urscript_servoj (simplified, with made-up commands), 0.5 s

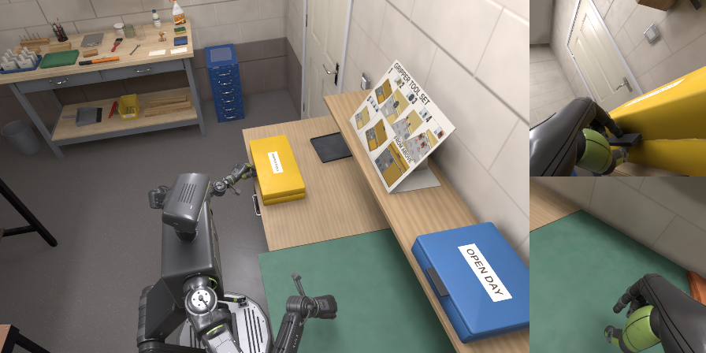R joints 82 70 -88 129 55 -60 71, 438 -213 131, 0 21 -98, 100 1 0, 11, tips 15 28 124, 15 65 125, 6 43 74, -10 40 66, -21 39 60. L joints 128 145 -147 114 -58 -28 119, 303 595 57, 65 40 -65, -44 -50 -74, 5, tips 15 -33 124, 15 -62 126, 6 -44 74, -10 -40 66, -22 -39 60. Torso joints 395. Base. Camera 207 -699 1397, 8 68 -73, 98 -18 -6
right: servoj([1.4268, 1.2152, -1.5396, 2.2453, 0.9534, -1.0527, 1.2381])
right: rq_move(226)
right: set_thumb([0.015, 0.028, 0.124])
right: set_index([0.015, 0.065, 0.125])
right: set_middle([0.006, 0.043, 0.074])
right: set_ring([-0.010, 0.040, 0.066])
right: set_little([-0.021, 0.039, 0.060])
left: servoj([2.2308, 2.5374, -2.5593, 1.9821, -1.0107, -0.4934, 2.0747])
left: rq_move(243)
left: set_thumb([0.015, -0.033, 0.124])
left: set_index([0.015, -0.062, 0.126])
left: set_middle([0.006, -0.044, 0.074])
left: set_ring([-0.010, -0.040, 0.066])
left: set_little([-0.022, -0.039, 0.060])
set_torso([0.395])
set_base([0.000, 0.000, 0.0000])

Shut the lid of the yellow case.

right: rq_move(196)
right: set_thumb([0.015, 0.021, 0.124])
right: set_index([0.015, 0.072, 0.125])
left: servoj([2.1183, 2.4897, -2.5210, 2.0008, -1.0135, -0.4971, 2.1729])
left: rq_move(209)
left: set_thumb([0.016, -0.025, 0.124])
left: set_index([0.015, -0.070, 0.125])
left: set_little([-0.022, -0.039, 0.059])
set_base([0.000, 0.000, -0.0001])
